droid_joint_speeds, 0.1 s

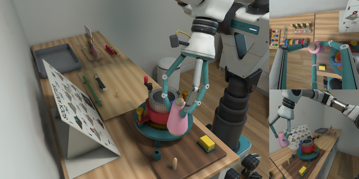R joints 130 12 -100 92 -81 70 27, 556 159 276, 42 19 -89, -49 -78 -40, 42, tips 0 -24 198, 28 15 199, -24 15 199. Torso joints 255. Base. Camera 863 452 648, -41 -70 -58, -85 53 -5

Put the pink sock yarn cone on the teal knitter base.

[-0.17, -0.07, -0.28, 0.18, -0.29, -0.32, 0.29, 0.84, 0.000, 0.000, 0.000, 0.000, 0.000, 0.000, 0.000, 0.000, 0.000, 0.002, 0.000, 0.000, 0.00]
